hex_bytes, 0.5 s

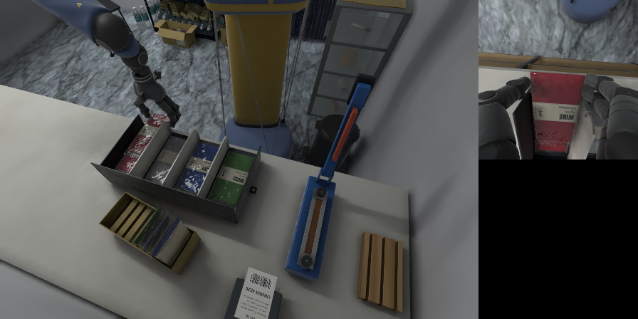R -338 695 648, -1 100 -2, 95 1 -32, 95, tips 0 -62 177, 15 56 178, -15 56 178. Base. Camera 756, -4 84 54, 100 5 0

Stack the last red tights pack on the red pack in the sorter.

7DB7F883E800800800791800800800800800800800800800800800800
